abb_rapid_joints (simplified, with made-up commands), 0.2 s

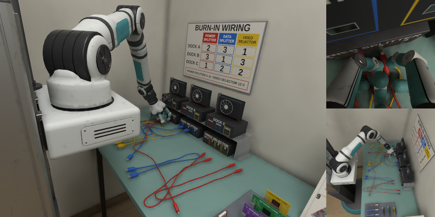R joints -44 66 83 -66 29 -100, 606 379 813, 51 -12 -85, -80 -42 -43, 19, tips 0 -5 140, 19 2 141, 16 22 108, 12 -17 93, -25 -8 108. Torso joints 780. Base. Camera -40 -470 1305, 55 75 -36, 82 -58 6
MoveAbsJ [-44.4,66.2,82.6,-66.4,29.1,-99.5], v10, fine, tool0;
g_MoveTo 19.2;
Set_thumb [0.0,-4.6,139.6];
Set_index [18.7,2.3,141.3];
Set_middle [15.8,22.1,108.3];
Set_ring [12.1,-17.0,93.3];
Set_little [-25.5,-8.2,108.1];
Set_torso [780.1];
Set_base [0.0,0.0,0.0];

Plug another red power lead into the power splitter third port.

MoveAbsJ [-44.6,66.0,83.1,-66.8,29.1,-98.9], v20, fine, tool0;
g_MoveTo 18.2;
Set_thumb [0.0,3.3,133.4];
Set_index [2.6,-6.6,134.6];
Set_middle [15.7,22.1,108.2];
Set_ring [12.2,-17.1,93.1];
Set_little [-25.8,-8.8,108.8];
Set_base [-0.2,0.0,0.0];
